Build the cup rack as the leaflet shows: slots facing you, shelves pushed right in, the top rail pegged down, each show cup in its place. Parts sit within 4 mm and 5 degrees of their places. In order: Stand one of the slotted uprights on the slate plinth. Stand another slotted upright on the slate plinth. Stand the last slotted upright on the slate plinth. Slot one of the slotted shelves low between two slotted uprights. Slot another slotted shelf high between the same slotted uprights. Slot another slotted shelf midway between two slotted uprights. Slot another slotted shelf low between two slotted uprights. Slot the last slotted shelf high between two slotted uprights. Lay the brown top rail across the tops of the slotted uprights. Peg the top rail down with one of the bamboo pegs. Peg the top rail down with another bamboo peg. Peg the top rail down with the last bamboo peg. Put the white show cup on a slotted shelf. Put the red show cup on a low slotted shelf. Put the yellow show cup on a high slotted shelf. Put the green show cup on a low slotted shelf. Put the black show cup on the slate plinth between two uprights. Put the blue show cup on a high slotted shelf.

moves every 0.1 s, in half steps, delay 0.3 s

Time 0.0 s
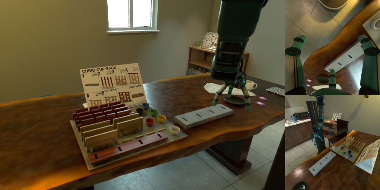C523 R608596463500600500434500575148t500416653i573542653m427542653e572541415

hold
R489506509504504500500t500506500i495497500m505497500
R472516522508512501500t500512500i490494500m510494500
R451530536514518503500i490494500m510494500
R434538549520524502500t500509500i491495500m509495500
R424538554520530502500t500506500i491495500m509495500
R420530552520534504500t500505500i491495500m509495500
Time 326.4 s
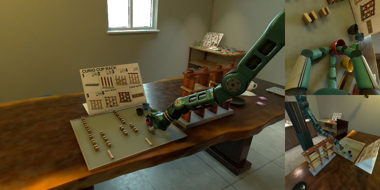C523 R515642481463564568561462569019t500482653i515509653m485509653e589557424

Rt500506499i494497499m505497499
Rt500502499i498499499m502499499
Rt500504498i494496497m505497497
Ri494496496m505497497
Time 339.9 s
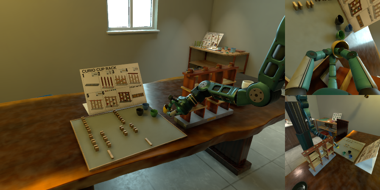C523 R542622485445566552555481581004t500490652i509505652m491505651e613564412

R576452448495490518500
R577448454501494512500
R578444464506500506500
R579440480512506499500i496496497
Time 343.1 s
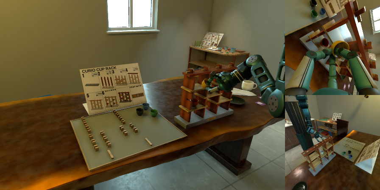C523 R586586486460554574563458565004t500490651i508505652m491505652e617564391

R486500525i496496497
R486502523i496496497
R490502521i496496498m502499499
R493504513i497497498m501499499
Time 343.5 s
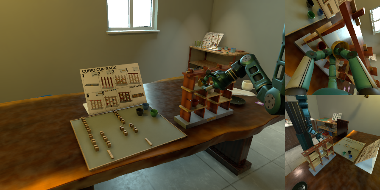C523 R583586492460554574563458565004t500490651i508505652m491505652e617565397

R496502506t500501500i499499500m501500500
Rt500499500i501500500m499500500
Rt500498500m498501500
Rt500498500i501501499m498501500
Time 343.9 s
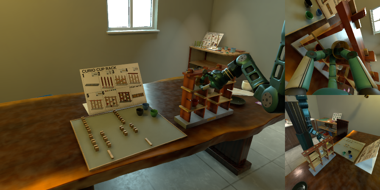C523 R581587495460554574563458565004t500490651i509505652m491505652e617565400

Rt500497500i501501499m497502500
Rt500494500i506503499m494503500
Rt500491501i507504500m493504501
Ri507504500
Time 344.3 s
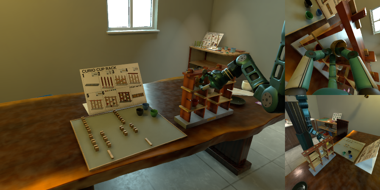C523 R581587495460554574563458565009t500488651i511506653m489506652e617565400

Rt500497501i503502500m497502501
Rm499500500
R500500498504500502500
R500500498510500505500i499500500
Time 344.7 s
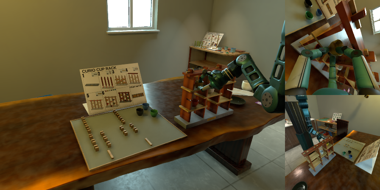C523 R581587495460554574563458565024t500479652i518510652m483510652e617565400

R502500496519500511500
R504498496525500514500
R504498494527500516500
R502498494529500516500
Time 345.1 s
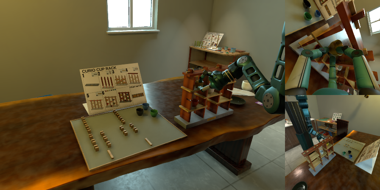C523 R581587495458547578565456562023t500480653i518510652m483510652e617565396

R502500496531502516500
R502502498527502514500
R500502502519500511500
R498502504513500507500
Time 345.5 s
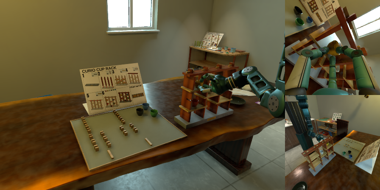C523 R582585494454524585571452552023t500480653i517510652m483510652e616564388

R497500508
R495500508
R493500511
R493500511
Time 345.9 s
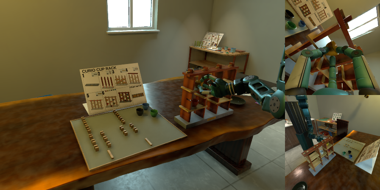C523 R581585495453512587574451546023t500480653i517510652m483510652e616563387

R497500508
hold
hold
hold
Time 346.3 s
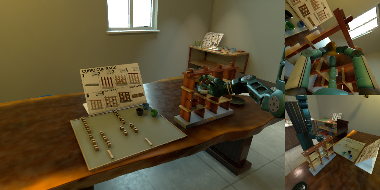C523 R580585497453512587573451546023t500480653i517510652m483510652e616564389

R510500479
R521500460
R523498454
R519498460
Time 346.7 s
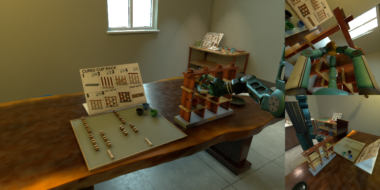C523 R581586496453512587574451546023t500480653i517510652m483510652e616563388

R512498477
hold
R500500502
hold
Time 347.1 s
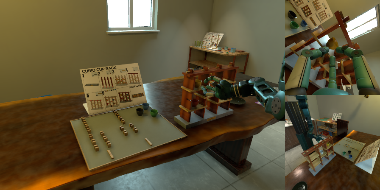C523 R585585488453512587573451546023t500480653i517510652m483510652e613562381

hold
R500508498e500508500
R500522498e500522500
R500536500e500536500
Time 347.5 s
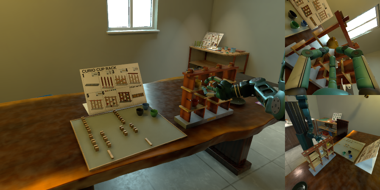C523 R585585488453512587573451546023t500480653i517510652m483510652e613562381

R500546502e500542502
R500552502e500544502
R500550500e500544502
R500544500e500544500
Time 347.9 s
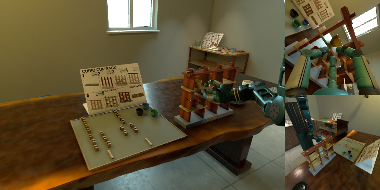C523 R585593488453512587573451546023t500480653i517510652m483510652e613568381

R500542500e500542500
R500542500e500542500
R500540500e500542500
R500540500e500542500
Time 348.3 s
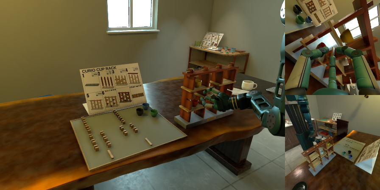C523 R585603488453512587574451546023t500480653i517510652m483510652e613578381

R500540500e500540500
R500536500e500540500
R500526500e500538498
Re500522498
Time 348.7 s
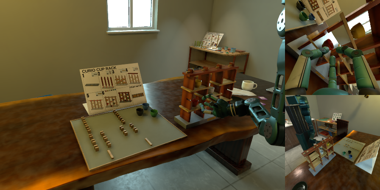C523 R585612488453512587573451546023t500480653i517510652m483510652e613587381

hold
hold
hold
hold
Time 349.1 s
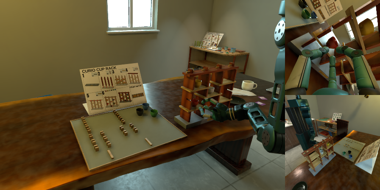C523 R585615488453512587574451546023t500480653i517510652m483510652e613592381

R495480492500494502500t500499500i501501500m499501500
R489454483500490504500
R484430473498486504500
R478416468498482506500
R466410468498478506500
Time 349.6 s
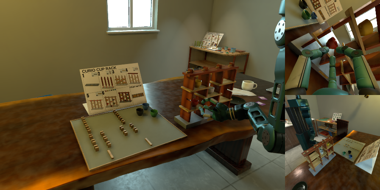C523 R585612487451512586573451548024t500480653i518510652m482510652e613591381

R454412473500476504500
R438418481500476500500
R425428490498476498500
R411444497496480498500
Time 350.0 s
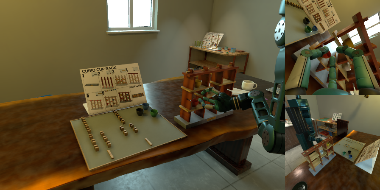C523 R578594480439511578567455559026t500479653i518511652m482511652e614592382

R402462503494484496500
R399486514489490493500
R401510521485498489500
R416540530483506483500
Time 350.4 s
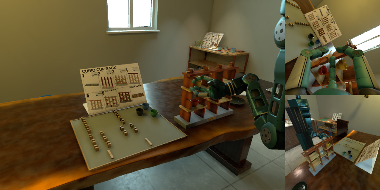C523 R561580478428514568557455569026t500479653i518511652m482511652e619594394

R435566539480512479500
R457584545480516475500
R474592548482516475500
R482596552482518477500
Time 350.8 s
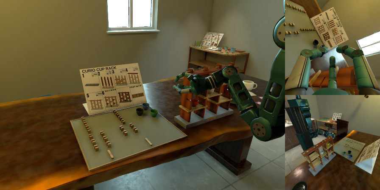C523 R542584483431529566553458574026t500479653i518511652m482511652e615594408

R482596552482518479500
R478596548483516481500
R471592546485516483500
R461586543487514487500
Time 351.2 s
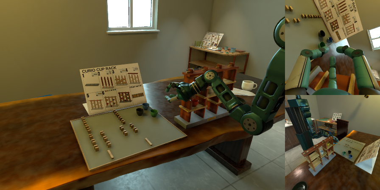C523 R536604493446548569555459572026t500479653i518511652m482511652e609593415

R457576539489512491500
R464558529492510495500
R475540520494506496500
R489522509
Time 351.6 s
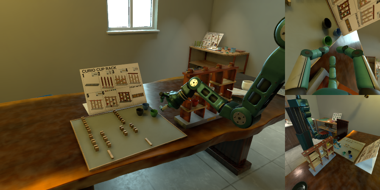C523 R529624503459561568559460570026t500479653i518511652m482511652e601590425

R496506504
hold
hold
hold
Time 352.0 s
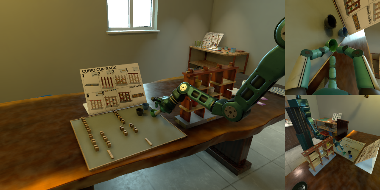C523 R524631506463564567561461570026t500479653i518511652m482511652e597588428

hold
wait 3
R498518504500502500500
R497536508
R495538510
